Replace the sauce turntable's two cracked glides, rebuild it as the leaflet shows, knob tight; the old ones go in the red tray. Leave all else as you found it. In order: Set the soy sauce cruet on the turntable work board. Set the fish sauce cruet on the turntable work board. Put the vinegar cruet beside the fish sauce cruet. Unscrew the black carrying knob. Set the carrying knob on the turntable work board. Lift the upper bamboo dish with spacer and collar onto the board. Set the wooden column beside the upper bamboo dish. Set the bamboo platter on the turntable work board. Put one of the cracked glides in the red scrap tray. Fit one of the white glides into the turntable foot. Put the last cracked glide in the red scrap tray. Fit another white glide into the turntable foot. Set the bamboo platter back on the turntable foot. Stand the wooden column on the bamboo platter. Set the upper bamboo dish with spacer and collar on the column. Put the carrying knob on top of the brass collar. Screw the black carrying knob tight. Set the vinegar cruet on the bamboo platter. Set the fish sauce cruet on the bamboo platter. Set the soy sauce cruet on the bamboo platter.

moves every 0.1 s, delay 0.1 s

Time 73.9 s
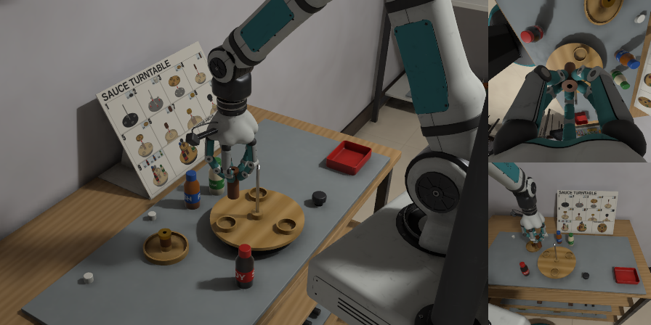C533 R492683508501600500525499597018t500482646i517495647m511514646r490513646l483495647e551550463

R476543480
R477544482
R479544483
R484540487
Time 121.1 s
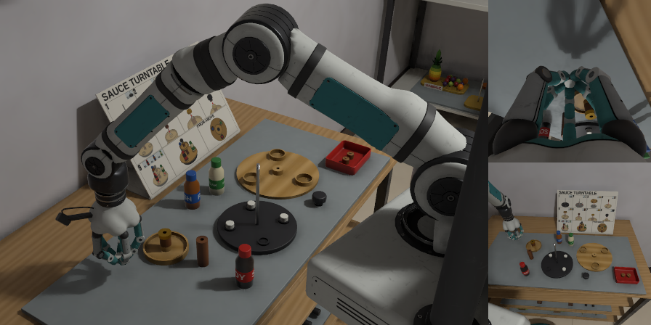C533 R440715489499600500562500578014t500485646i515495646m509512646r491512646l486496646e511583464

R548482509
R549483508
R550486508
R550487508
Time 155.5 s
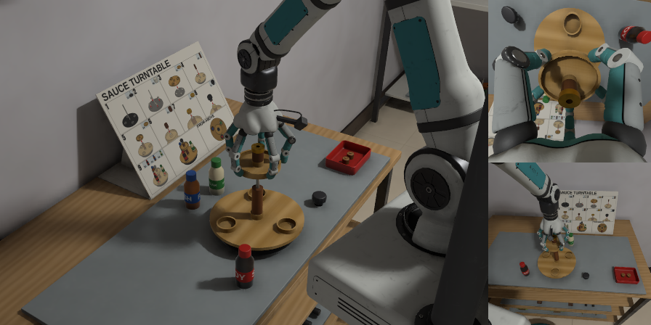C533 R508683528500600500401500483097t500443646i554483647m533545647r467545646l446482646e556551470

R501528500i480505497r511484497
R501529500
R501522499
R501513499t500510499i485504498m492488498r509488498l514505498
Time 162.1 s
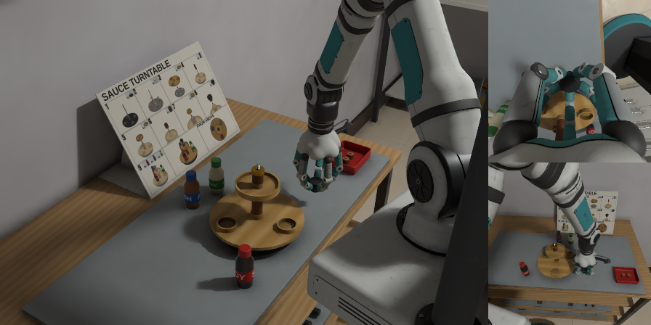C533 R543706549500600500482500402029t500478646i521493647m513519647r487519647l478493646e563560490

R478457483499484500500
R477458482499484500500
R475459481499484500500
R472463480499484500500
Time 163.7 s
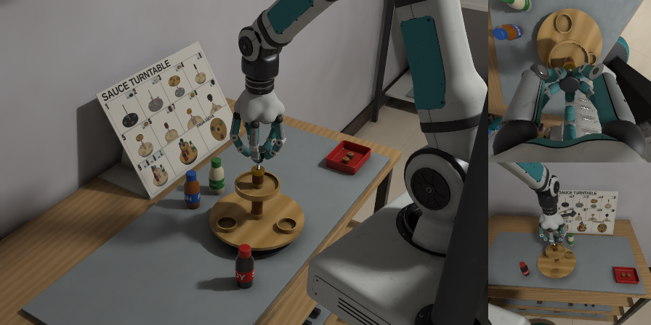C533 R508675528500600500542500409029t500478646i521493647m513519647r487518647l478493646e560549466

R502502500
R502505501
R502506501m488480487
R502506500
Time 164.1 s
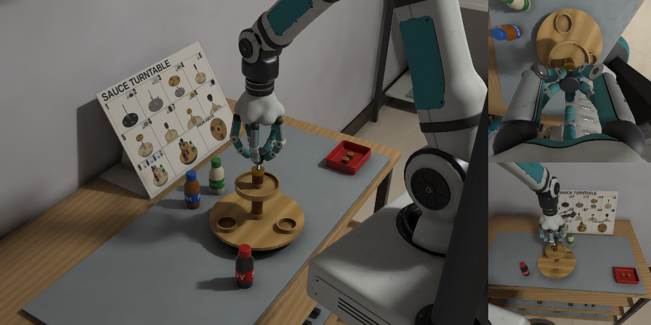C533 R509677528500600500542500409029t500478646i521493647m513519647r487518647l478493646e559549468

R502505499
R501505499
R501503500
hold
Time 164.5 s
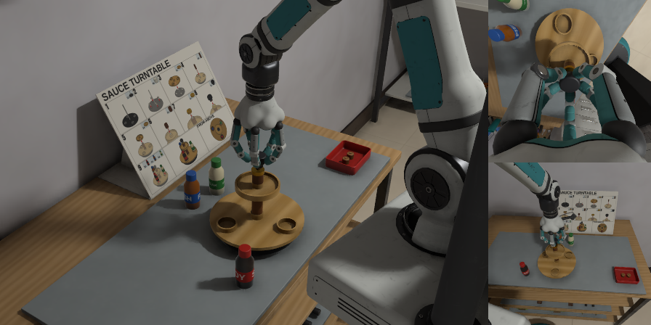C533 R508679528500600500542500409029t500478647i521493647m513518647r487518646l478493646e558550468

hold
R502501500500521500500t500515493i480508488m489481488r512481488l520508489
R502501500500543500500t500514493i481508489m489482489r511482489l519508490
R502501500500552500500m489483489l518507490
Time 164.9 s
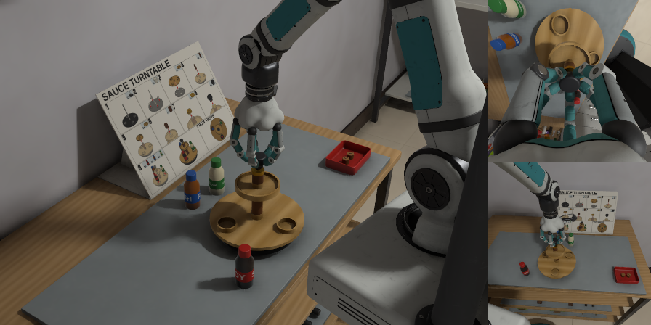C533 R509679528500600500512500401029t500478647i521493647m513518647r487518647l478493646e558550468

R502501500500552500500t500513493i482508489m490483489
R502501500500552500500r510483489
R502500500500553500500
R502500500500553500500
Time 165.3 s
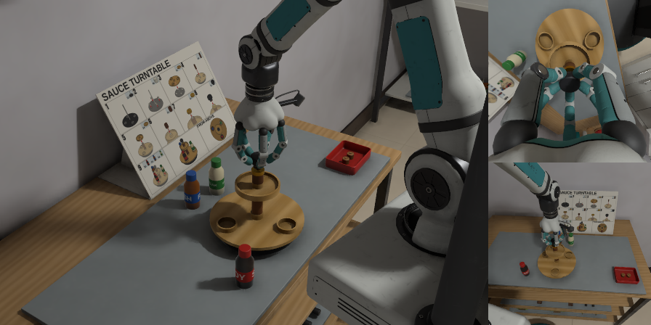C533 R509679528500600500439500421029t500478646i522493646m513519646r487519646l478493646e558550468

R501500500500552500500t500513494i483507490m490483490l517507491
R501500500500552500500
R502500500500552500500
R502500500500552500500
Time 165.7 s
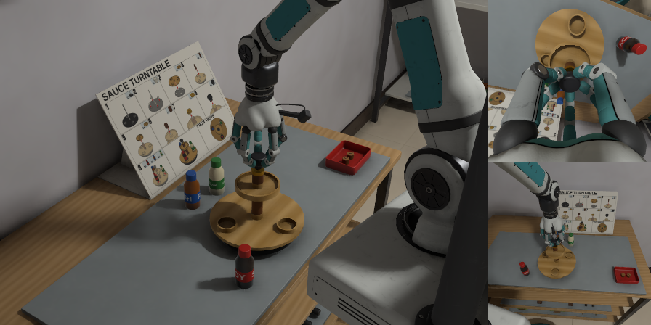C533 R509679528500600500401500487029t500478647i522493646m514519646r487519646l478493646e558550469

R501500500500552501500
R501500500500552501500
R502500500500552500500
R501500500500551500500
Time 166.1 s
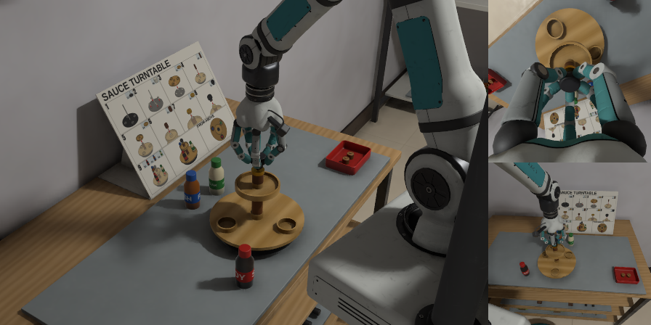C533 R509679528500600500420500561029t500478647i522492646m514518646r487519646l478493646e558550469

R501500500500551500500
R502500500500552500500
R501500500500552500500
R501500500500552501500
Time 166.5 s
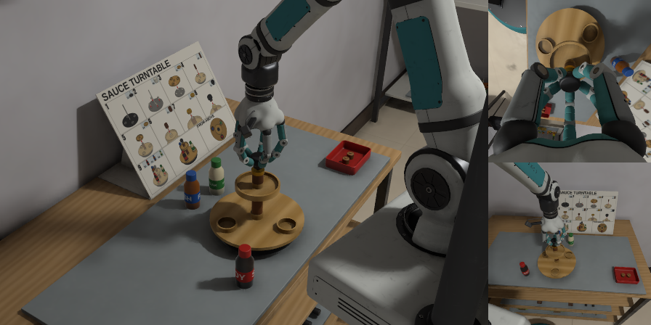C533 R509679528500600500486500599029t500478647i522492646m514518646r487519646l478493646e558550469

R502500500500552501500i483509490m489484490r509483490l517506491
R502500500500552500500
R501500500500552500500
R501500500500551500500
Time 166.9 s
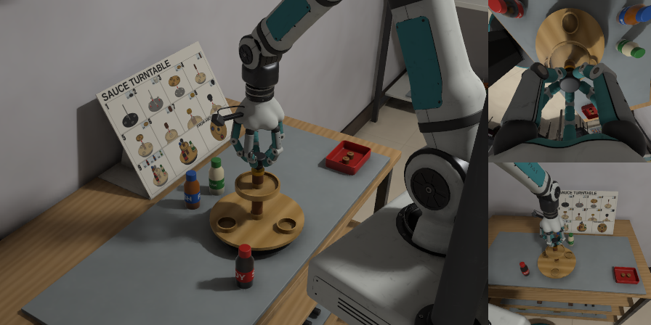C533 R508679528500600500559500580029t500478647i522493646m513519646r487518646l478493646e558550469

R502500500500551500500
R502500500500552500500
R502500500500552500500
R502500500500552500500t500512494i484507491m491485491r509484491l515506492
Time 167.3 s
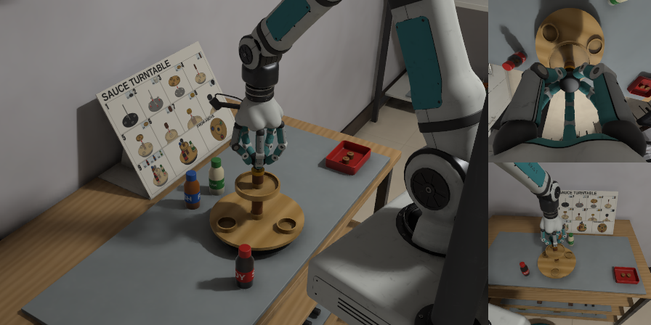C533 R508679528500600500599500516029t500478647i522493646m513519646r487518646l478493646e558550469

R502500500500552500500t500505498i493503497m496493497r504493497l507503497
R502500500500552500500t500499500i500500501m500500501r500500501l500500501
R502500500500542500500i501500500m500501500r500501500l499500500
R502500500500524500500m500501500
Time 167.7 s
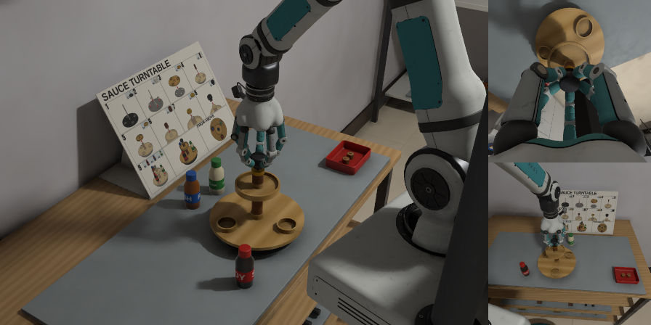C533 R509679528500600500584500446032t500476647i523492647m514520647r486520647l477492647e558550469

R501501500500497500500t500500499i501500499m500501499r499500499l500500499
R501501500500469500500t500498499i502500499m501502499r499501499l499499499
R502500500500453500500t500495499i505499499m503504499r497503499l496498499
R502499500501448500500t500494500i504499500m504504500r497504500l495499500
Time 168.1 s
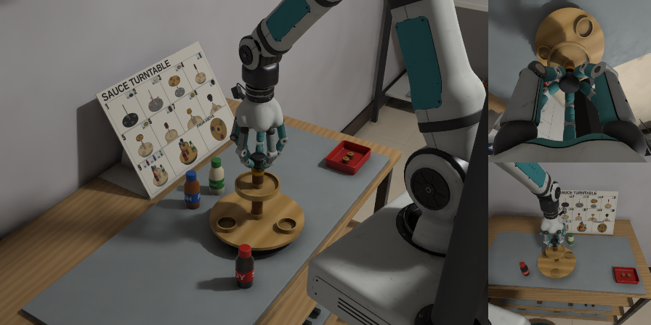C533 R509680528500600499597500477036t500474646i525492646m515522646r485521646l475492646e558550469

R501498500501448500500t500497500m503502500l497499500
R501499499500449500500
R501499499500449500500m500499500r500500501
R501499500500448500500r501500500
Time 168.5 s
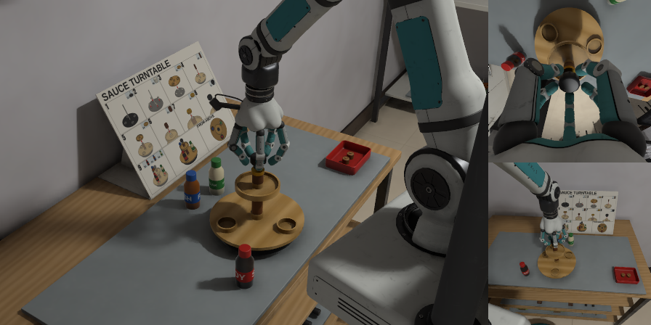C533 R509679528500600500585500552043t500470646i527491646m518524646r482524647l472491646e558550469

R501499500500448500500r501499500
R502500500499449500500
R502500500499449500500
R501499500500448500500
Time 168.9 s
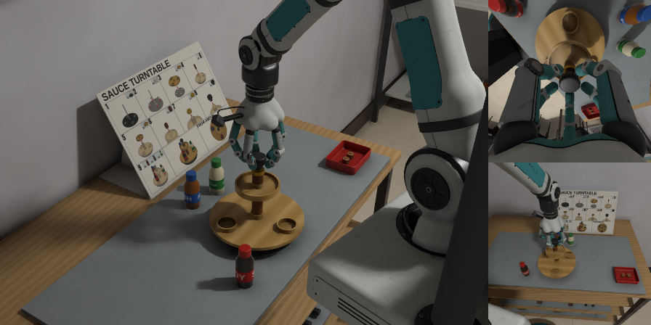C533 R509680528500600500524500597042t500471646i527491646m517523646r483523647l472491646e558550469

R501499500500448500500
R501499499500449500500
R501499500500449501500
R501499500500448501500
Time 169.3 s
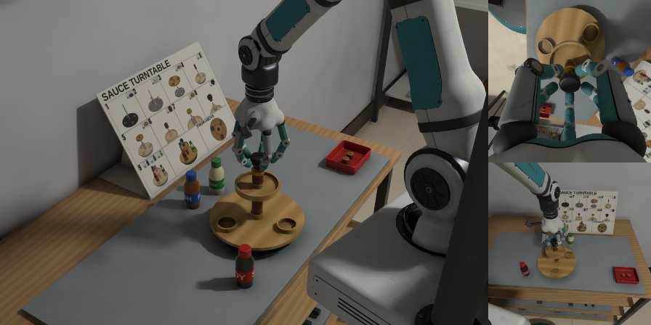C533 R509679528500600500449500586042t500471646i527491646m517523646r483523647l472491646e558550469

R502499500500448500500
R501499500500448500500
R501499500500449500500
R501500499500449500500
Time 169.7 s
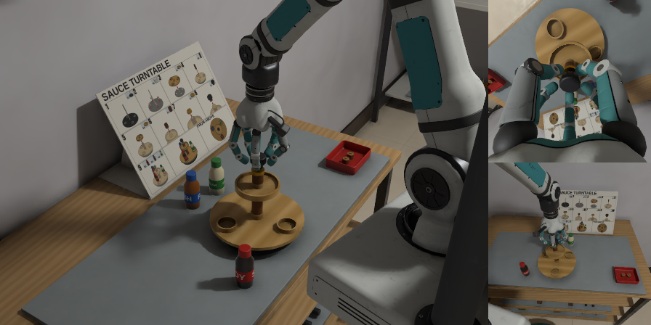C533 R509679528500600500403500526042t500471646i527491646m517523646r483523647l472491646e558550469

R501500499500448500500
R501499500500448500500
R501499500500449500500
R502499500500449500500
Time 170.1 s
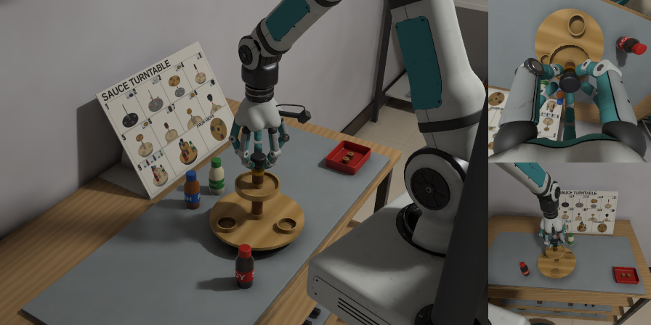C533 R509679528500600500413500451042t500471646i527491646m517523646r483523647l472491646e558550469

R502499500500448501500
R501499500500448501500t500499500l499500500
R501499500501457500500t500503500i497501500m498498500r502497500l503501500
R501500499501471500500t500504500i496501500m497497500r503496500l504502500
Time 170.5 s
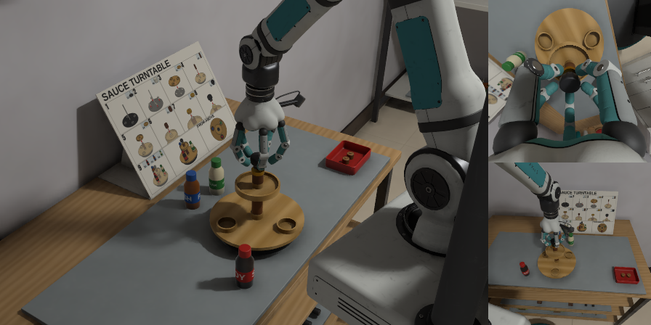C533 R509679528500600500468500405041t500471646i527491646m517523646r484523647l472491646e558550469

R501500499500484500500m497497500r503496500
Rt500504500i496501500m497496500r503495500l504502500
Rt500504500i496502500m497496500r500499499l504501500
Rt500504500i498501500m497496500r500500499l504501500
